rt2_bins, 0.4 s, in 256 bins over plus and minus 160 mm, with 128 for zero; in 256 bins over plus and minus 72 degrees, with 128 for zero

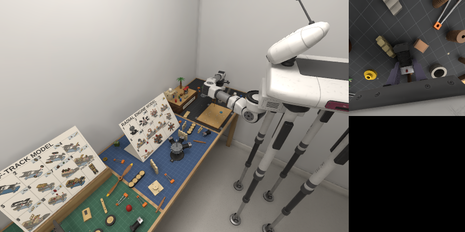R 510 -547 13, -1 1 -100, -78 63 1, 31. Base. Camera 365 892 965, 30 -70 -65, -93 -36 -3

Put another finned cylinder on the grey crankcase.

0 129 128 166 128 128 128 196 128 128 128
